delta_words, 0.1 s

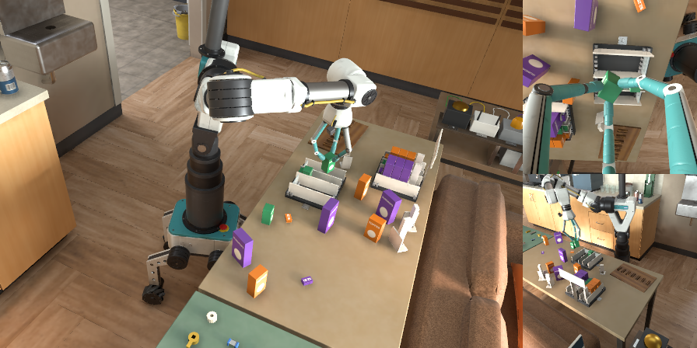R 279 788 1086, 6 99 13, -63 -7 78, 28, tips 0 -17 197, 19 9 199, -20 9 198. Base. Camera 1781, 5 63 78, 100 -8 0

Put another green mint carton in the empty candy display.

R left 9 down 36 away 57 tipaway 1 ccw 22 tipright 4 close 15t500506498i483495495m517495495 B500500500
